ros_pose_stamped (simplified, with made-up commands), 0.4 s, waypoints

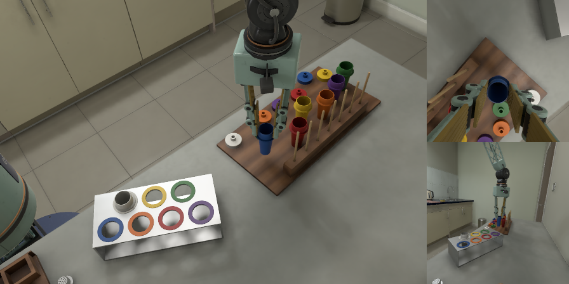R 629 -530 948, 1 -1 -100, -50 87 -1, 36. Base. Camera 174 -884 1633, 39 48 -79, 70 -71 -9
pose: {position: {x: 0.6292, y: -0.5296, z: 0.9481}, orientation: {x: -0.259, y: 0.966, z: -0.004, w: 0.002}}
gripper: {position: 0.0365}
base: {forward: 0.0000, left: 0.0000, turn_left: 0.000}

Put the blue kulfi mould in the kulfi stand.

pose: {position: {x: 0.4894, y: -0.4919, z: 1.0032}, orientation: {x: -0.260, y: 0.966, z: -0.001, w: 0.001}}
gripper: {position: 0.0340}
base: {forward: -0.0001, left: 0.0000, turn_left: 0.000}
